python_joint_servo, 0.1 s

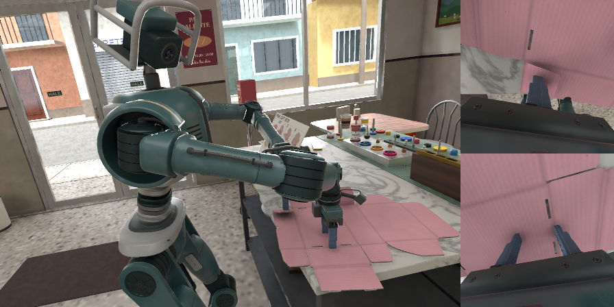R joints 78 16 -106 78 -98 69 -111, 481 -50 15, 1 0 -100, -6 -100 0, 64. L joints 78 36 -107 109 -108 71 -106, 385 124 32, 1 0 -100, -6 -100 0, 0. Torso joints 444. Base. Camera 245 -745 530, -4 95 -30, 99 1 -11
right.servo_j([1.367, 0.277, -1.852, 1.362, -1.707, 1.201, -1.945])
right.gripper.move(0.064)
left.servo_j([1.366, 0.630, -1.861, 1.909, -1.881, 1.244, -1.842])
left.gripper.move(0.000)
torso.move(0.444)
base.move(0.000, 0.000, 0.000)

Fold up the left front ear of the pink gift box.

right.servo_j([1.348, 0.276, -1.856, 1.348, -1.707, 1.181, -1.955])
left.servo_j([1.327, 0.606, -1.876, 1.862, -1.912, 1.211, -1.848])
